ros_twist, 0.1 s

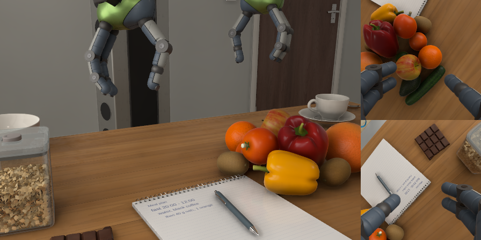R 528 -480 198, 30 -20 -93, -84 -52 -16, 55, tips 0 -37 146, 12 36 147, -12 36 147. L 523 -158 212, 14 -24 -96, -98 -16 -11, 64, tips 0 41 146, 12 -40 147, -12 -40 147. Camera 997 -817 303, -70 66 -28, 68 73 -1

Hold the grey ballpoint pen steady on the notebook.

right_twist: {linear: {x: 0.095, y: 0.037, z: 0.001}, angular: {x: -0.14, y: -0.02, z: 0.36}}
right_gripper: {position: 0.042}
right_thumb: {thumb_x: 0.000, thumb_y: 0.017, thumb_z: -0.010}
right_index: {index_x: 0.000, index_y: 0.000, index_z: 0.000}
right_middle: {middle_x: 0.000, middle_y: 0.000, middle_z: 0.000}
left_twist: {linear: {x: 0.041, y: -0.142, z: 0.028}, angular: {x: -0.31, y: -0.10, z: 0.44}}
left_gripper: {position: 0.055}
left_thumb: {thumb_x: 0.000, thumb_y: -0.018, thumb_z: -0.006}
left_index: {index_x: 0.000, index_y: 0.019, index_z: -0.001}
left_middle: {middle_x: 0.000, middle_y: 0.019, middle_z: -0.001}
